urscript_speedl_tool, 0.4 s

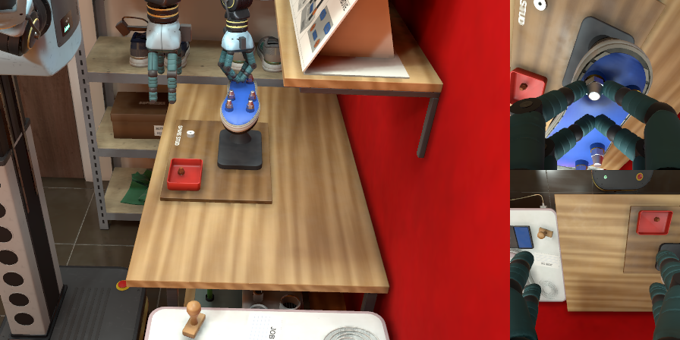R -159 522 1061, 0 100 0, -2 0 100, 112, tips 19 -66 131, 19 66 131, -19 66 131, -19 -66 131. L -17 703 1481, 4 99 -13, 92 1 39, 12, tips 19 13 131, 19 -14 131, -19 -6 128, -19 6 128. Base. Camera 940, 3 57 82, 100 -5 0

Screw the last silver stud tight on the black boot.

speedl(in_tool([0.000, 0.000, 0.000, 0.00, 0.00, 0.00]), a=5) # right
rq_move(0) # right
set_thumb([0.000, 0.000, 0.000]) # right
set_index([0.000, 0.000, 0.000]) # right
set_middle([0.000, 0.000, 0.000]) # right
set_ring([0.000, 0.000, 0.000]) # right
speedl(in_tool([0.014, -0.033, -0.001, 0.29, 0.02, 2.14]), a=5) # left
rq_move(255) # left
set_thumb([0.000, -0.003, -0.002]) # left
set_index([0.000, 0.000, 0.000]) # left
set_middle([0.000, 0.000, 0.000]) # left
set_ring([0.000, 0.000, 0.000]) # left
set_base([0.000, 0.000, 0.000])
